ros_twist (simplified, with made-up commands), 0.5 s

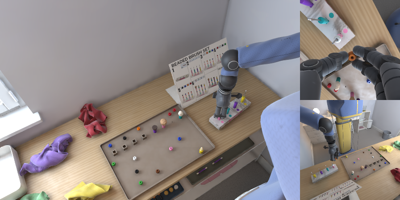R 528 -498 165, 2 -2 -100, -67 74 -3, 7, tips 0 -14 177, 15 15 178, -15 15 178. Base. Camera 133 215 1258, 50 -36 -79, -64 -77 -6

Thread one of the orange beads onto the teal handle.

twist: {linear: {x: 0.018, y: -0.175, z: 0.055}, angular: {x: 0.00, y: 0.00, z: 0.71}}
gripper: {position: 0.000}
thumb: {thumb_x: 0.000, thumb_y: 0.000, thumb_z: 0.000}
index: {index_x: 0.000, index_y: 0.000, index_z: 0.000}
middle: {middle_x: 0.000, middle_y: 0.000, middle_z: 0.000}
cmd_vel: {linear: {x: 0.000, y: 0.000}, angular: {z: 0.000}}
